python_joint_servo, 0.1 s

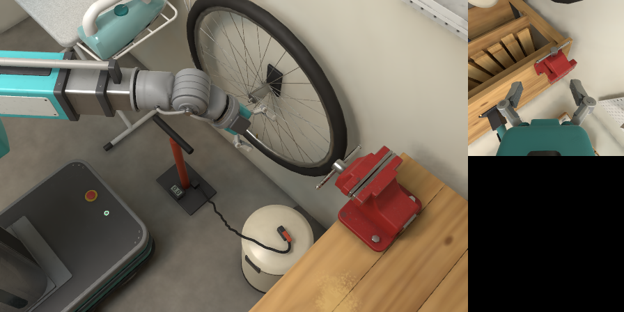R joints 48 50 27 0 -45 -127, 519 -513 1053, 48 -52 -70, 83 0 56, 70. Torso joints 690. Camera 144 -825 1880, 32 34 -89, 72 -70 -1
arm.servo_j([0.830, 0.050, 0.027, -0.003, -0.782, -2.224])
arm.gripper.move(0.070)
torso.move(0.690)

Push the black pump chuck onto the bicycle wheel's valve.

torso.move(0.688)
